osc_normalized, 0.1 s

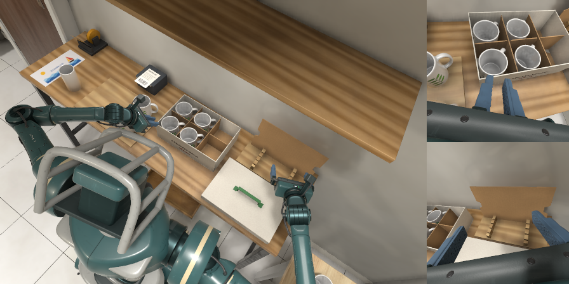R 455 -376 298, 85 22 -47, 25 -97 0, 110. L 454 196 189, 60 -32 -73, -48 -87 -1, 17. Base. Camera -58 -225 1149, 49 14 -86, 45 -89 11

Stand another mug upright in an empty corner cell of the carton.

[0.000, 0.000, 0.000, 0.000, 0.000, 0.000, -1.00, -0.048, 0.129, -0.011, -0.010, 0.000, -0.049, 0.48, 0.000, 0.000, 0.000]
